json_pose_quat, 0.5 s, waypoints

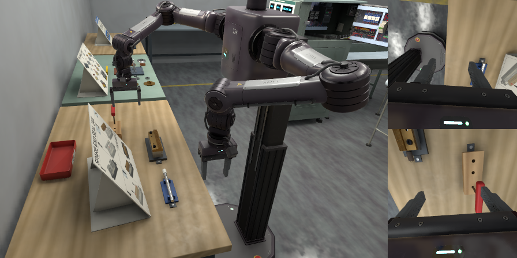R 537 -265 177, 0 0 -100, 100 -1 0, 110. L 289 331 173, 0 -1 -100, 100 0 0, 64. Base. Camera 557 967 725, -25 -83 -49, -96 26 4
{"right": {"position": [0.537, -0.265, 0.177], "rotation": [0.001, 0.709, 0.705, 0.000], "gripper": 0.110}, "left": {"position": [0.289, 0.331, 0.173], "rotation": [0.001, 0.708, 0.706, -0.003], "gripper": 0.064}, "base": [0.000, 0.000, 0.000]}

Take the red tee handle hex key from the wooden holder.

{"left": {"position": [0.288, 0.330, 0.174], "rotation": [0.002, 0.708, 0.706, -0.003]}, "base": [0.068, -0.059, 0.002]}
